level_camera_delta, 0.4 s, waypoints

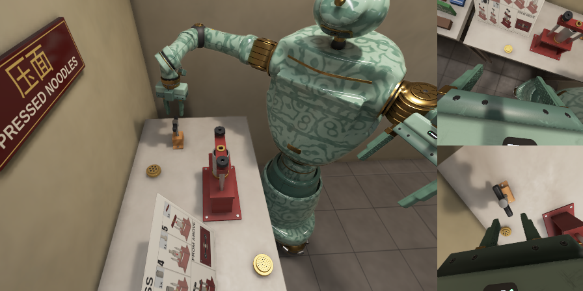R -175 536 716, -3 100 -4, 99 2 -15, 45. L 333 356 264, -52 85 -13, -16 5 99, 110. Base. Camera 734, 0 71 70, 100 0 0

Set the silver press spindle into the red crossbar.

R489526520505496497500 L500500500 B500500500
